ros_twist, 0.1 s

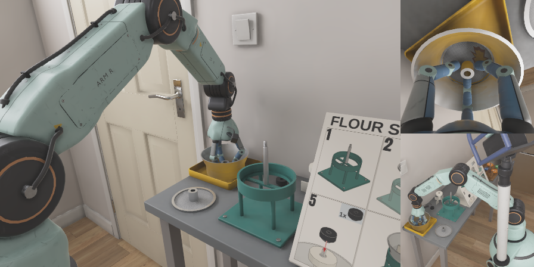R 531 268 30, 0 0 -100, -69 72 0, 32, tips 0 -25 146, 21 12 146, -20 12 146. Base. Camera 3 -443 457, 50 80 -34, 83 -56 -9

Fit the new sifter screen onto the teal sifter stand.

twist: {linear: {x: -0.004, y: 0.001, z: 0.105}, angular: {x: 0.00, y: 0.00, z: 0.00}}
gripper: {position: 0.039}
thumb: {thumb_x: 0.000, thumb_y: 0.000, thumb_z: 0.000}
index: {index_x: -0.011, index_y: -0.009, index_z: 0.002}
middle: {middle_x: 0.000, middle_y: 0.000, middle_z: 0.000}
cmd_vel: {linear: {x: 0.000, y: 0.000}, angular: {z: 0.00}}
